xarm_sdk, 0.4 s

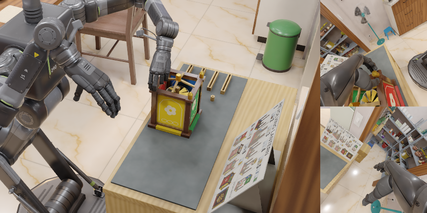R 415 -360 1366, 0 0 -100, 100 0 0, 96, tips 15 -12 123, 21 106 124, 4 106 125, -13 107 122, -28 104 102. L 393 149 1063, -3 -5 -100, -17 99 -4, 25, tips 15 -27 124, 24 -67 125, 7 -67 126, -10 -42 60, -21 -39 55. Base. Camera 867 -1164 2119, -25 73 -64, 94 35 3
right.set_servo_cartesian([415.5, -360.3, 1365.6, -179.9, -0.1, 90.0])
right.set_gripper_position(850)
right.move_thumb(14.9, -12.0, 123.1)
right.move_index(21.1, 105.6, 124.2)
right.move_middle(3.9, 106.3, 125.3)
right.move_ring(-12.5, 106.7, 121.6)
right.move_little(-28.2, 104.4, 102.2)
left.set_servo_cartesian([393.1, 148.5, 1062.8, -177.7, -2.1, -170.6])
left.set_gripper_position(221)
left.move_thumb(15.1, -26.8, 124.3)
left.move_index(23.8, -66.8, 125.4)
left.move_middle(6.7, -66.6, 125.5)
left.move_ring(-9.7, -42.0, 60.0)
left.move_little(-21.5, -39.4, 54.7)
base.move(0.0, 0.0, 0.0)

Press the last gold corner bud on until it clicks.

right.set_servo_cartesian([415.3, -360.1, 1365.7, -179.9, 0.0, 90.0])
left.set_servo_cartesian([392.4, 148.1, 1068.6, -178.7, -1.3, -170.5])
left.set_gripper_position(236)
left.move_thumb(15.2, -25.9, 124.3)
left.move_index(23.8, -67.3, 125.5)
left.move_middle(6.7, -67.4, 125.5)
left.move_ring(-9.6, -40.8, 64.2)
left.move_little(-21.1, -38.5, 58.0)
base.move(0.1, 0.0, 0.0)
